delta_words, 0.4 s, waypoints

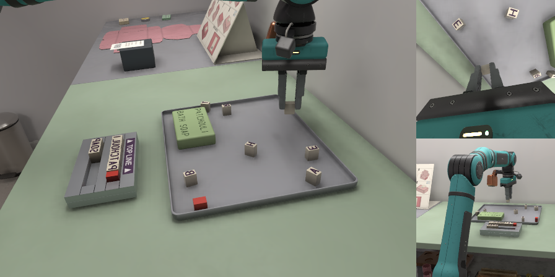R 142 275 564, 0 100 0, -99 0 16, 19. Camera 349, -4 52 85, 100 8 0

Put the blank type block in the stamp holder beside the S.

R left 147 up 13 near 39 ccw 8 close 19
